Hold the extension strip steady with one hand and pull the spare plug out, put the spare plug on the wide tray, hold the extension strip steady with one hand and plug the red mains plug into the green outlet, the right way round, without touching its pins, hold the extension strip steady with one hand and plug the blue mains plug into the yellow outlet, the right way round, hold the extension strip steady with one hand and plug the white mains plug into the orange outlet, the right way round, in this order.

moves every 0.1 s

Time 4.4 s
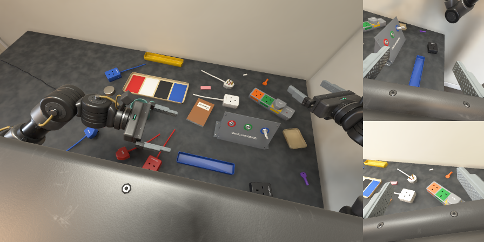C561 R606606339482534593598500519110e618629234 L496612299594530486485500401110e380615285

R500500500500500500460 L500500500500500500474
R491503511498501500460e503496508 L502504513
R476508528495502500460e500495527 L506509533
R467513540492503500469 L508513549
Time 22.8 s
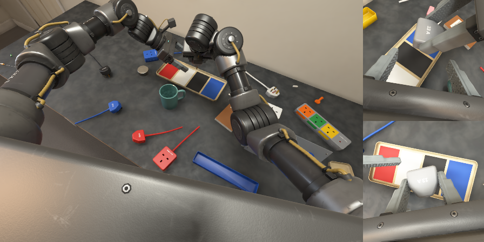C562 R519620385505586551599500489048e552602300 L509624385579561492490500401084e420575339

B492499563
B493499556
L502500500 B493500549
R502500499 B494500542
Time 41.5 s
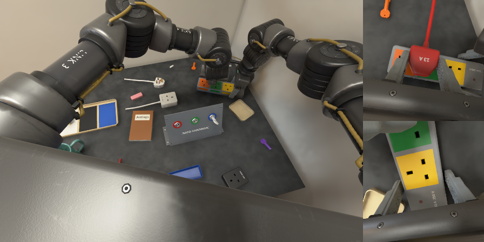C561 R564656374485599504523500597071e583567315 L539640381514579560597500477048e473557339

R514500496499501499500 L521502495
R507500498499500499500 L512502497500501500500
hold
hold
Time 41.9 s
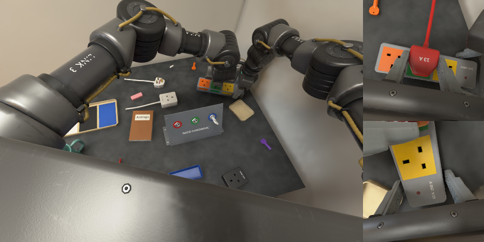C562 R566656373486599503523500597071e586566314 L544641380515579559597500476048e478559336

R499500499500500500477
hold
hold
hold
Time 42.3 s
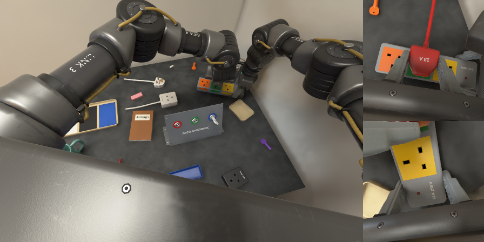C561 R566656373486599503523500597061e586566314 L544641380515579559597500476048e478559336

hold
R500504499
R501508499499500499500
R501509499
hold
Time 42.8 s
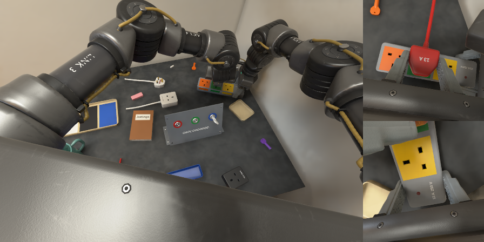C561 R567656374486599503523500597061e585567315 L544641380515579560597500476048e479559337

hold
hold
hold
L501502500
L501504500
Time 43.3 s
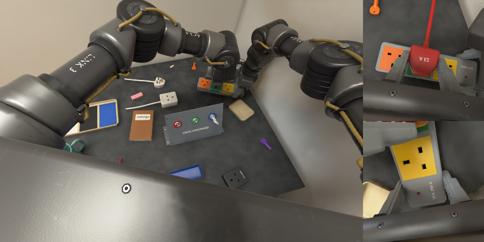C561 R567656374486599503523500597061e585567315 L544641380515579560597500476048e479559337

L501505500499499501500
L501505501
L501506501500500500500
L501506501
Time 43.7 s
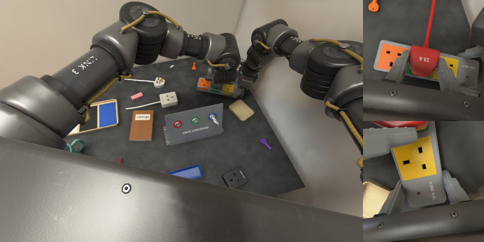C561 R567656374486599503523500597061e585567315 L544643380514579559597500477048e479560336

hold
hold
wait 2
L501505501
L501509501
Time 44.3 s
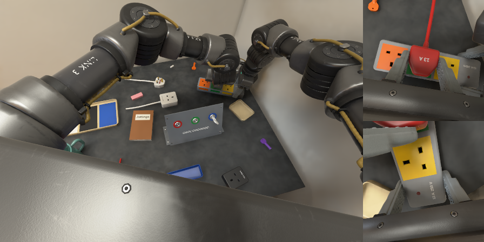C561 R567656374486599503523500597061e585567315 L544644380514579560597500477048e480561336

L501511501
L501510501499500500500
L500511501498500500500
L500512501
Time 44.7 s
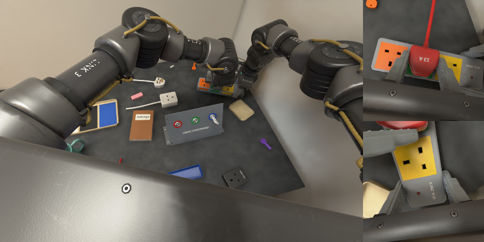C561 R567656374486599503523500597061e585567315 L544646380514579560597500477048e480563336

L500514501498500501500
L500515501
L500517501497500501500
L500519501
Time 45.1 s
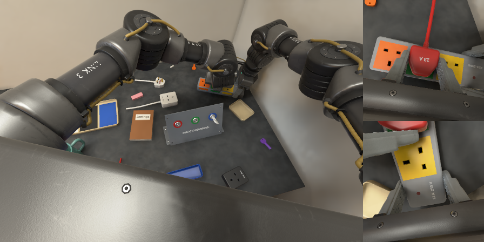C561 R567656374486599503523500597061e584567316 L544648380514579559597501477048e480564336

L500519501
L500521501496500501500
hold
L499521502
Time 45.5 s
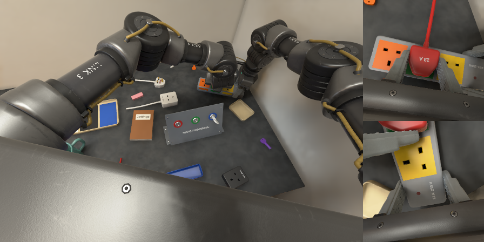C561 R567656374487599503524500597061e584567316 L545649381514579560597500477048e481565336

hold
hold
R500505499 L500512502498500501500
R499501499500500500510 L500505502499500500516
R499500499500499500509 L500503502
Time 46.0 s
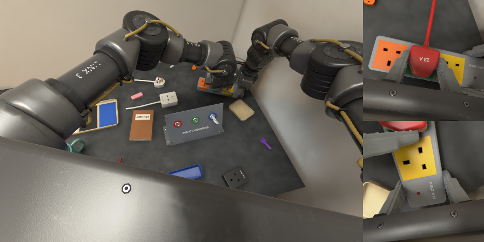C561 R567656374487599503524500597061e586567315 L544649380514579560597500477048e480564336

hold
hold
L500499500500500500500
L500499499
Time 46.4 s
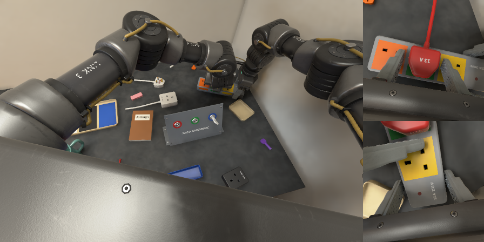C562 R566656372487599503523500597070e586566314 L544649380514580559597500477064e479564335

R500499500 L500499500
R499494500 L500493500e501492501
R497486501 L499485500
R493480500 L494478500
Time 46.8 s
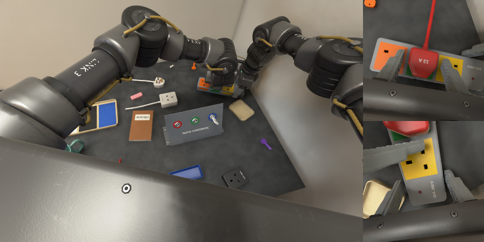C562 R565653373487599503523500597070e587564314 L544646379514579559597500477064e479561335

R489477499 L486475503
R481474498500500501500 L473474506501502500500
R472471497501500502500 L462473508502505499500
R465471495500500502500e497477502 L455473510502505499500
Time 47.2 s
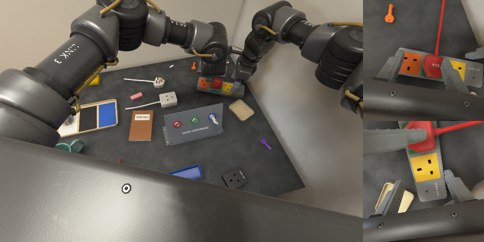C561 R559644372486599504523500597070e589558315 L536636381516579560597500474064e466552341

R461471494500500502500e492476503 L452473510502505499500
R458474493500500502500e487482504 L451477510502505499500
R455478493500500503500 L450483511502506499500
R454484494501499503500 L449488511503507499500e436488500
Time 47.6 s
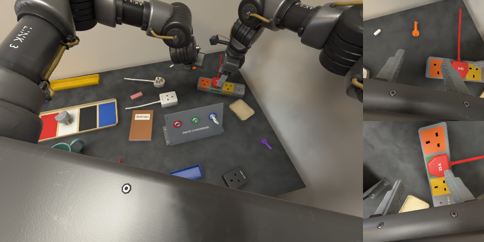C561 R540630369482598504523500597070e584549316 L513624386523576561594500466064e441544345

R451487494501499504500 L447491511503508499520
R450489494501500504500 L447493511503508498500
R450489494500500503500 L446493511503508498500
R451488494500499503500 L447492511503508498500
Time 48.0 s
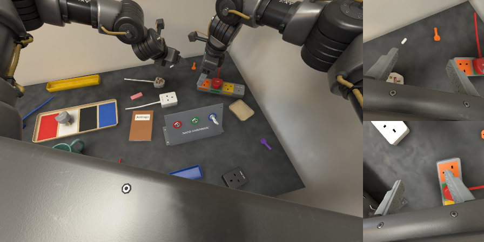C562 R519626367478597505523500597070e573548317 L490621391531573561589500455084e412543341

R455489494501499503500 L448492510503508498500e439500475
R472494496501500502500 L447492510503508499500
L451492510503508499500
R500500500500500501500 L470495507502505499500
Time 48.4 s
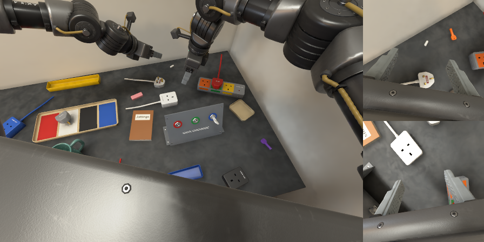C561 R507623365475597506522500598070e566547318 L469618395540569560584500445084e388543330

hold
L501500500
L501500500
hold
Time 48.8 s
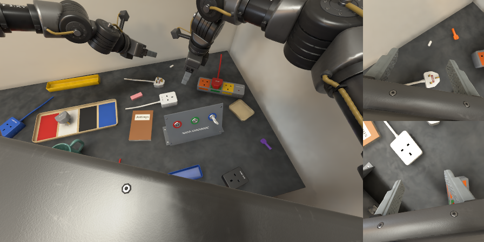C562 R507623365474596506522500598070e566547317 L466617396541569560583500444084e385544328

hold
L499500499
R501500500 L499499498
hold
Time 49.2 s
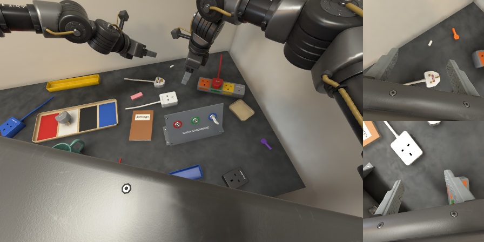C562 R507623365474596506522500598070e566547317 L465617395541569560583500444084e385544328

hold
L500500500
hold
B500500501
B500500505
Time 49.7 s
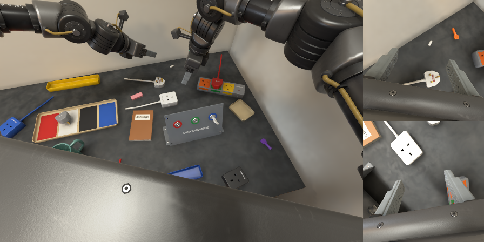C562 R507623365474596506522500598070e566547317 L465617395541569560583500444084e385544327

B499500513
B498500521
L498500499 B498500528
B498500536
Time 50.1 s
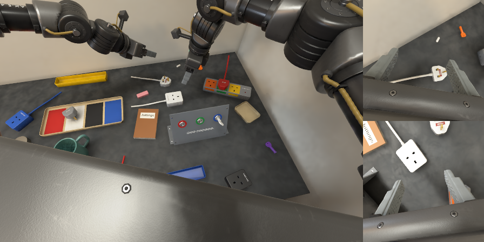C561 R507623365474596506522500598070e566547317 L465617395541569560583500444084e385544328

B497500543
R499500500 L499500500 B496500549
B496500555
B496500560
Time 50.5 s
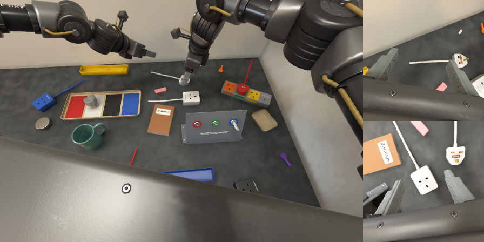C562 R507623365474596506522500598070e565547317 L465617395541569560583500444084e385544327

B495500565
B495500571
R499499499 L499499499 B495500574
B495500578
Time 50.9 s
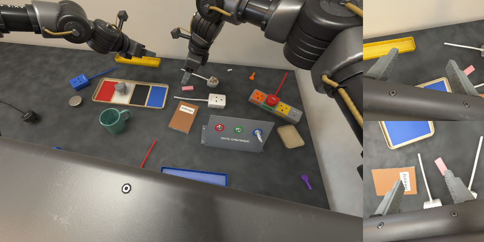C562 R506623365474596506522500598070e565547317 L465617395541569560583500444084e384544327

B494500580
B494500582
B494500582
B494500583
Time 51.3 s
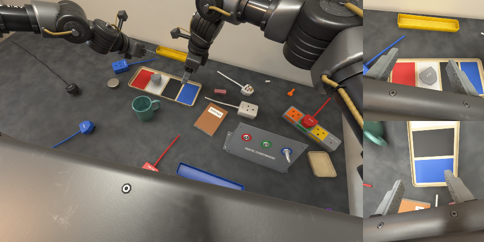C562 R506623365474596506522500598070e563547319 L465617395541569560583500444084e381544323

B494500585
B494500583
B494500582
B494500579
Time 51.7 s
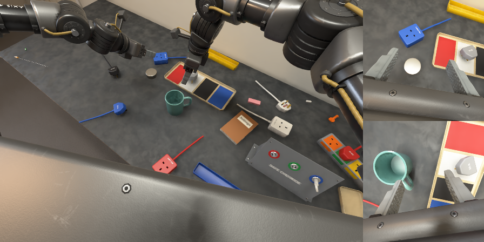C562 R506623365474597506522500598070e566547317 L465617395541569560583500444084e385544327

B494500577
B495500571
B495500569
R501500500 B495500563
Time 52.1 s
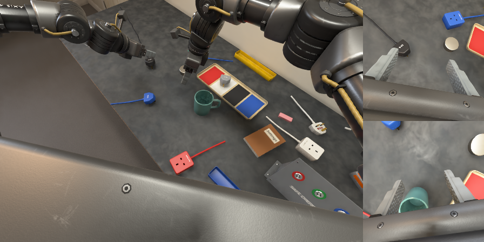C562 R506623365474597506522500598070e565547317 L465617395541569560583500444084e385544327

B496500557
B496500552
L502500500 B496500545
R502500500 B497500538
